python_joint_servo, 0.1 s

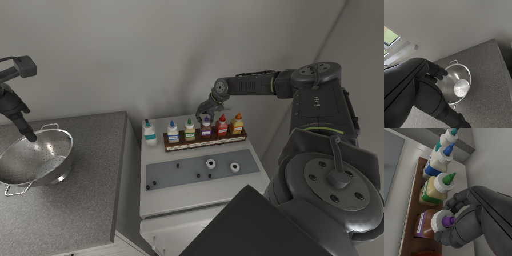R joints 87 75 -115 79 112 -40 -36, 486 -475 136, -17 -8 -98, 87 46 -19, 33, tips 12 17 104, 21 63 105, 5 63 105, -8 33 51, -18 33 45. L joints 135 23 -116 106 -89 66 -98, 510 32 448, 0 0 -100, -100 0 0, 81, tips 13 10 103, 18 -89 104, 3 -90 105, -11 -90 102, -24 -88 86. Torso joints 869. Base. Head -42 47. Camera 113 -55 689, 51 -45 -73, -67 -75 0
right.servo_j([1.515, 1.308, -2.003, 1.379, 1.953, -0.694, -0.624])
right.gripper.move(0.033)
right.move_thumb(0.012, 0.017, 0.104)
right.move_index(0.021, 0.063, 0.105)
right.move_middle(0.005, 0.063, 0.105)
right.move_ring(-0.008, 0.033, 0.051)
right.move_little(-0.018, 0.033, 0.045)
left.servo_j([2.355, 0.401, -2.017, 1.858, -1.554, 1.161, -1.716])
left.gripper.move(0.081)
left.move_thumb(0.013, 0.010, 0.103)
left.move_index(0.018, -0.089, 0.104)
left.move_middle(0.003, -0.090, 0.105)
left.move_ring(-0.011, -0.090, 0.102)
left.move_little(-0.024, -0.088, 0.086)
torso.move(0.869)
base.move(0.000, 0.000, 0.000)
head.move(-0.728, 0.819)

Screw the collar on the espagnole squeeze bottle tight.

right.servo_j([1.633, 1.343, -2.147, 1.551, 1.398, -0.607, 0.398])
right.gripper.move(0.018)
right.move_thumb(0.015, 0.041, 0.097)
right.move_index(0.018, 0.049, 0.102)
right.move_middle(0.005, 0.050, 0.101)
right.move_ring(-0.008, 0.033, 0.049)
right.move_little(-0.017, 0.033, 0.044)
left.servo_j([2.354, 0.400, -2.019, 1.861, -1.559, 1.158, -1.711])
torso.move(0.871)
head.move(-0.726, 0.818)
